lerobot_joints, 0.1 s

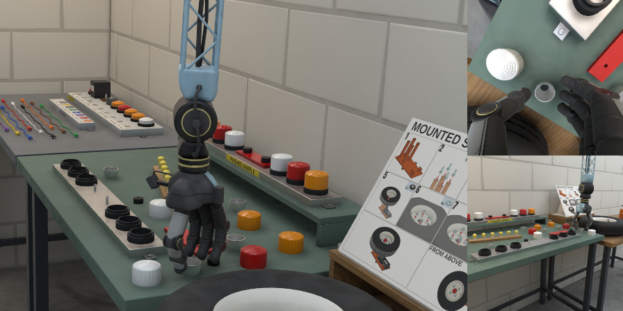R joints 51 79 1 104 -17 -3 -55, 401 -399 892, 3 1 -100, 94 35 3, 54, tips 0 -39 176, 30 38 178, 0 38 178, -30 38 178. Torso joints 935. Camera -478 -1518 1448, 64 73 -24, 76 -65 5
{"j1.pos": 51.0, "j2.pos": 78.6, "j3.pos": 0.7, "j4.pos": 103.8, "j5.pos": -16.6, "j6.pos": -2.9, "j7.pos": -54.6, "grip.pos": 35, "thumb_x.pos": 0.0, "thumb_y.pos": -39.5, "thumb_z.pos": 175.6, "index_x.pos": 30.3, "index_y.pos": 37.6, "index_z.pos": 178.0, "middle_x.pos": 0.0, "middle_y.pos": 37.6, "middle_z.pos": 178.0, "ring_x.pos": -30.3, "ring_y.pos": 37.6, "ring_z.pos": 178.0, "t1.pos": 935.1}

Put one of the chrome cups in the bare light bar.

{"j1.pos": 51.0, "j2.pos": 79.4, "j3.pos": 0.7, "j4.pos": 103.1, "j5.pos": -16.6, "j6.pos": -3.2, "j7.pos": -54.5, "grip.pos": 35, "thumb_x.pos": 0.0, "thumb_y.pos": -39.4, "thumb_z.pos": 175.7, "index_x.pos": 30.3, "index_y.pos": 38.0, "index_z.pos": 178.1, "middle_x.pos": 0.0, "middle_y.pos": 38.0, "middle_z.pos": 178.1, "ring_x.pos": -30.3, "ring_y.pos": 38.0, "ring_z.pos": 178.1, "t1.pos": 935.1}
